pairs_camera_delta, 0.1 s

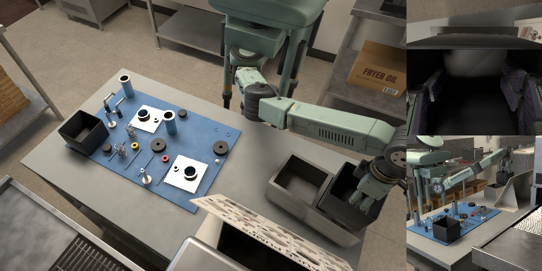R 411 166 723, 5 58 81, -62 66 -43, 78. Base. Camera 1774, -5 -59 -81

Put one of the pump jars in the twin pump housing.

position x=+0 y=+3 z=+4 rotation rx=+0.1 ry=+0.0 rz=+0.0 grip=+3 | base forward=+0 left=+0 turn_left=+0.0
